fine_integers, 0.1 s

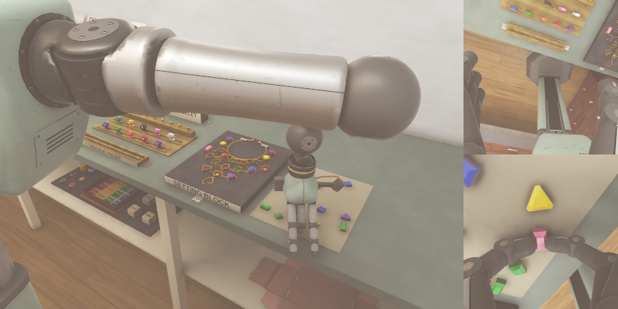R 322 -489 6, -6 -2 -100, -94 -33 6, 9, tips 0 -14 130, 23 99 132, 0 12 131, -23 103 129. L 541 142 494, 0 0 -100, 0 -100 0, 126, tips 0 76 145, 23 -74 147, 0 -74 147, -23 -74 147. Base. Camera -313 -558 589, 80 29 -53, 33 -94 -1
32187,-48905,556,25222,-17886,-505,875,0,-1409,12950,2303,9934,13210,0,1236,13082,-2303,10276,12884,54148,14164,49448,-31398,-3,40,12610,0,7574,14486,2303,-7408,14653,0,-7408,14653,-2303,-7408,14653,0,0,0

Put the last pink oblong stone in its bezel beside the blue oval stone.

32149,-48916,545,25220,-17885,-508,732,0,-1382,12809,2303,10260,12895,0,990,12943,-2303,10195,13012,54128,14152,49452,-31407,-4,23,12610,0,7574,14486,2303,-7408,14653,0,-7408,14653,-2303,-7408,14653,4,0,-1
